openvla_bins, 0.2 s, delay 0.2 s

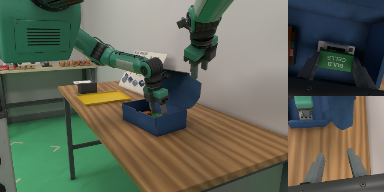R 187 -85 829, 12 62 77, 70 -60 37, 44. L 63 79 1045, 16 91 37, 59 21 -78, 61. Base. Camera 392, 0 -97 -25

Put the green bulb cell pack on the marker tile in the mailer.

128 128 128 128 128 128 101 128 128 128 128 128 128 118 128 128 128
